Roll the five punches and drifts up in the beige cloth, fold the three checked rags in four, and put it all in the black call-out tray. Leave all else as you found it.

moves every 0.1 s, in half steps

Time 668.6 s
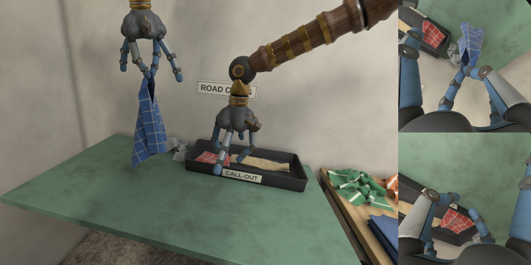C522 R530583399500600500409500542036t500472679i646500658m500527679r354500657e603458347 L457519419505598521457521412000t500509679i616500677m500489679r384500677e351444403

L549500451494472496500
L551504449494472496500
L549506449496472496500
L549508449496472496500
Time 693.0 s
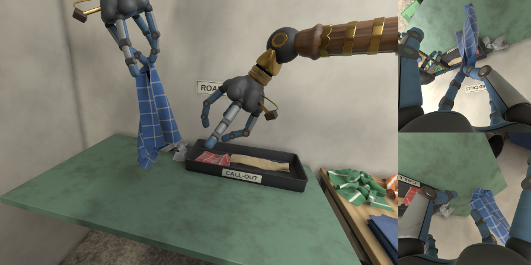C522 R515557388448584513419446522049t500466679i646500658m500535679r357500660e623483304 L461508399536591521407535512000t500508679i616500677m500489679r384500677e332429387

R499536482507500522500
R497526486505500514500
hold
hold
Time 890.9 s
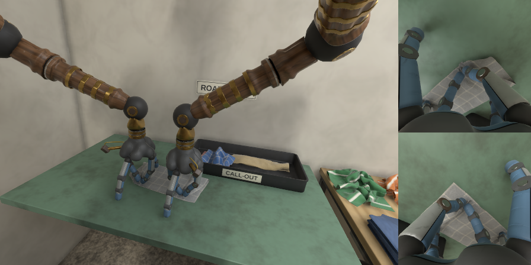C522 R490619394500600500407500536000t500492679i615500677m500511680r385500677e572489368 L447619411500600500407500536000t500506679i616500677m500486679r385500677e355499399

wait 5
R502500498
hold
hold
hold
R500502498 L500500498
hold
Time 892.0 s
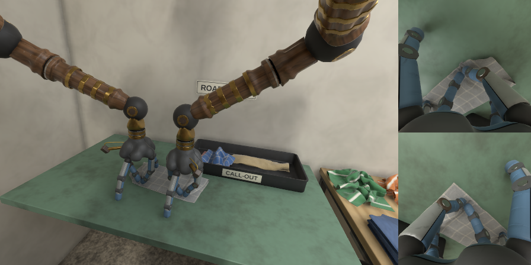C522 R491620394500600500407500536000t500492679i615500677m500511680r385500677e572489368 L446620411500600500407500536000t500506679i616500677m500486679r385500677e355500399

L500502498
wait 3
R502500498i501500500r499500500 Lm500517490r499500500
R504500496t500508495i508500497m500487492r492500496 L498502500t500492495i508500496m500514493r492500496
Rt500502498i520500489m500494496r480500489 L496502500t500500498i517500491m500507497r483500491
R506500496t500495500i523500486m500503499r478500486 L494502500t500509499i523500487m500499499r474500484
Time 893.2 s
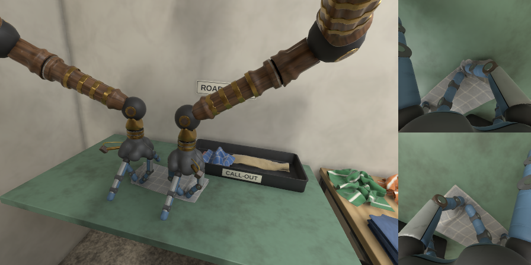C522 R492620394500600500407500536011t500485679i645500659m500516679r355500658e573489367 L445620412500600500407500536012t500516679i645500659m500484679r356500659e354499399

R506498494t500498500m500504499 L494500500t500502500m500494500
Rt500495500m500508499 L494498500t500507501m499489500
R504498496m500503500 L494498500
R506500496t500495500m500504501 L494500500t500511501m499488501
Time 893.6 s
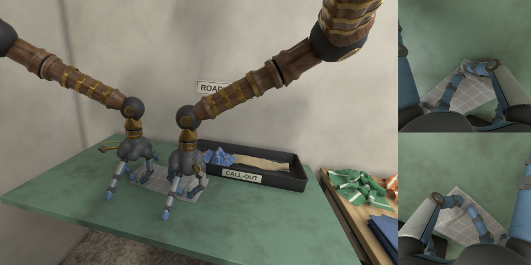C522 R493620393500600500407500536022t500481679i646500658m500522678r354500657e574489367 L443620412500600500407500536026t500521679i646500658m500475678r354500658e353499398

R506500496t500496500 L496500500m500496501
R504498496t500495500m500503500 L496498502t500512501m500494501
R504498496m500502500 L494498502t500511501m501495501
R506500496t500496500m500504500 L494500500t500511500m501492500
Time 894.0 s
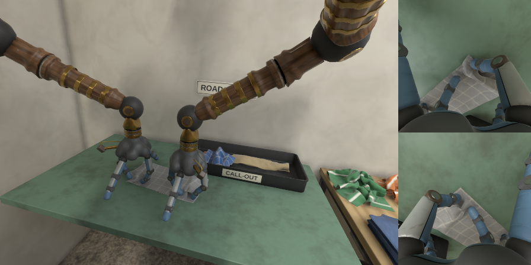C522 R494620393500600500407500536030t500475679i646500658m500525679r354500657e574489366 L442620413500600500407500536045t500533679i646500657m500469679r354500658e352499398

R506500496 L496500500t500508500m500493500
R506498496t500496500m500504500 L496500500t500507499m500492500
R504498496 L496500500t500499500
Lt500496499i499500501m500503499r501500501
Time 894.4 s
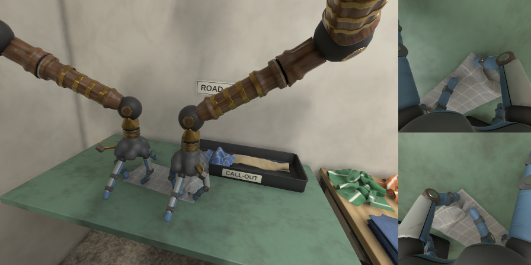C522 R495620393500600500407500536038t500471679i646500658m500529679r354500657e575488366 L441620413500600500407500536059t500541678i646500657m500462678r354500658e351498397

Lt500491498i494500505m500511497r504500503
Lt500490496i493500506m500517494r508500506
Li492500506m500514495r508500506
Lt500495498i492500506r508500506
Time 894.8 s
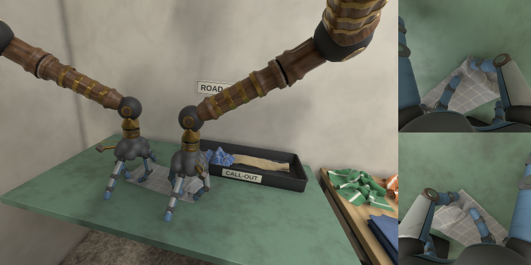C522 R495620393500600500407500536039t500471679i646500658m500529679r354500657e575488366 L441620413500600500407500536035t500530675i640500663m500476674r361500663e351499397

Li492500506m500503500r508500506
Lt500500501i492500505m500499501r508500505
L500498498t500502502i492500505m500496503r508500505
R500496498t500501500m500499500 Lt500504503i492500505m500494503r508500505
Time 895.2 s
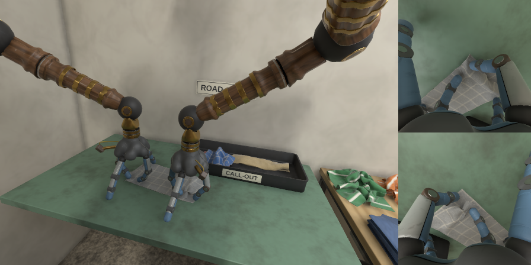C522 R495620393500600500407500536039t500471679i646500658m500530679r354500657e575488366 L441620413500600500407500536032t500529675i631500669m500478674r369500669e351499397

R502492498 Lm500495503
R502488496 Li500499500m500496502r500500501
R500482496502502500500 Lt500502501i505500497r495500497
R494478498502504500500t500504500m500496500 Li509500494m500498501r492500495
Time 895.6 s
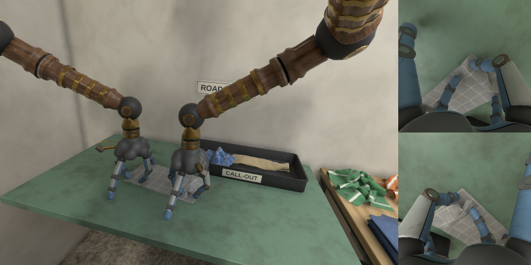C522 R495617393500600500407500537038t500472679i646500658m500529679r354500657e576487366 L441620413500600500407500536040t500532677i627500671m500472677r372500671e351498397

R488482501500506500500t500505500m500495500 Li509500494m500498501r491500494
R482490503500508500500m500495500 Li508500494r492500494
R480498505500508500500t500505500m500495500 Li507500495r493500495
R486506505500506500500t500502500m500497500 Li505500496r495500496
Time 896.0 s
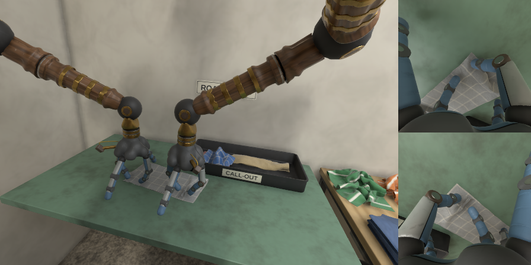C522 R491615394500600500409500542027t500477679i646500658m500524679r354500657e574487367 L441620413500600500407500536042t500532678i637500664m500471678r363500665e351498397

R494514502500504500500t500503499i499500500m500495498r501500501 Li504500497r496500497
R498518498t500501500i500500499m500498500r501500500 Li503500498m500499501
R500516498500502500500t500502499m500496498e492510502 Lr498500498
R502510498t500505497i500500499m500492496r503500502e494506502 Li502500499
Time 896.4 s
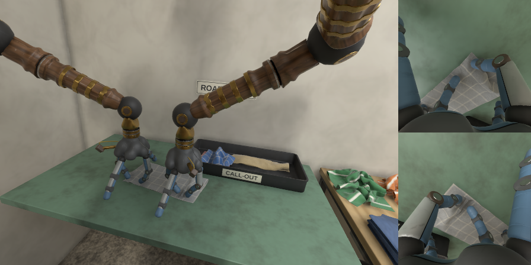C522 R490618394500600500410500544022t500479678i642500661m500520678r356500659e572490367 L441620413500600500407500536043t500533678i642500661m500470678r359500662e351498397

R500504498t500500501i505500496m500500501r497500497e498504500
Rt500501500m500499500r495500496e500502500 Lr498500499
Rt500503499i503500497m500496498r497500497 Li501500499
Rt500500501i505500496m500502501r493500494
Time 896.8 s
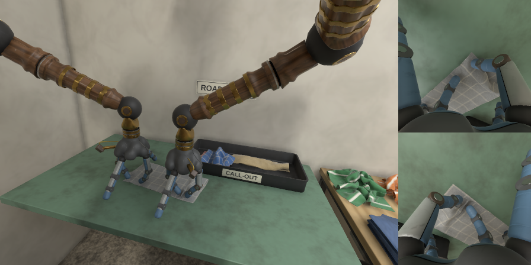C522 R490619394500600500410500544015t500482678i643500661m500517677r358500661e572491367 L441620413500600500407500536042t500533678i643500660m500471678r356500660e351499397

Rr495500496
Rt500497502i505500496r495500496 Lr499500499
Ri504500496r497500497
R502500498i502500498r499500499
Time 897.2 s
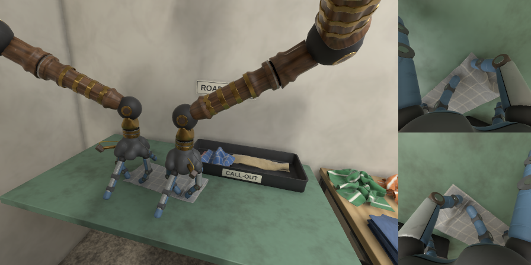C522 R490619394500600500410500544019t500480679i645500659m500519678r355500658e572491367 L441620413500600500407500536043t500533678i642500661m500470678r356500660e351499397

R502502498 Lr501500500
R500504498r497500498
hold
Rr499500499
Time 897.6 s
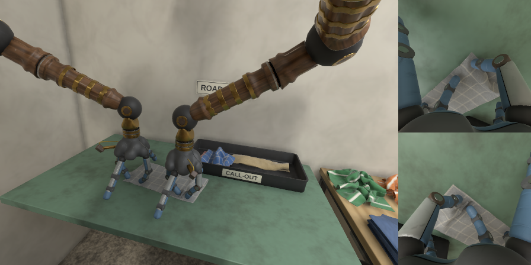C522 R490620394500600500410500544019t500480679i646500658m500519678r355500658e572491367 L441620413500600500407500536043t500533678i642500661m500470678r358500660e351499397

hold
hold
Rt500498500m500504501
R504500496
R506502494t500497500m499506501
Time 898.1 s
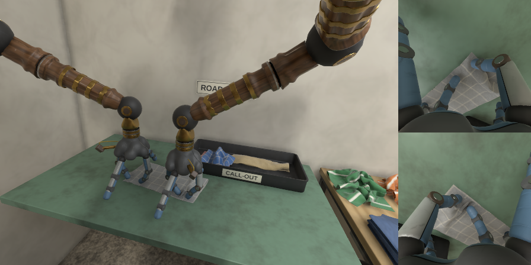C522 R491620394500600500410500544022t500479679i646500658m500521678r354500658e572491367 L441620413500600500407500536043t500533678i642500661m500470678r357500660e351499397

R506502494t500497500m499507501
R506502494t500496500m499507501
R506502494t500496500m500509501
R508502494t500495500m500508501
